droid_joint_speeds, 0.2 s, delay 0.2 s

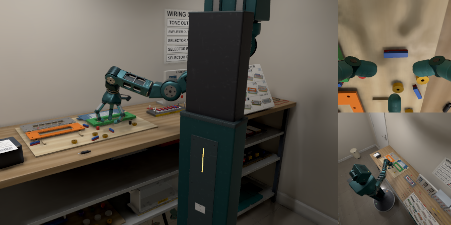R joints -120 49 59 -31 -90 -108, -184 527 60, -17 4 -98, -69 -72 9, 52, tips 0 -34 139, 30 17 139, -30 17 139. Torso joints 665. Base. Camera -1008 -485 503, 75 59 -29, 62 -78 2

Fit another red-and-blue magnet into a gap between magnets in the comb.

[-0.01, 0.01, -0.02, 0.00, 0.01, 0.01, 0.65, 0.000, 0.000, 0.000, 0.000, 0.000, 0.000, 0.000, 0.000, 0.000, 0.000, 0.000, 0.000, 0.00]
